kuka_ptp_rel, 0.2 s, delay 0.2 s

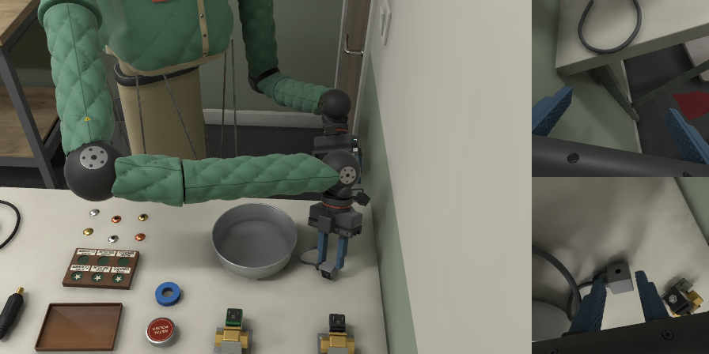R joints 68 17 -90 90 -137 94 -36, 805 66 40, 38 -29 -88, 88 39 26, 36. L joints -15 12 2 131 30 -71 126, 564 256 -1, 64 -36 -68, -73 -56 -39, 110. Torso joints 834. Camera 1372 -424 989, -63 36 -69, 49 87 0

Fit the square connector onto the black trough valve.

R: PTP_REL {A1 0.02, A2 -0.08, A3 -0.04, A4 -0.14, A5 -0.04, A6 -0.03, A7 -0.03}
R: GRIP(0.0)
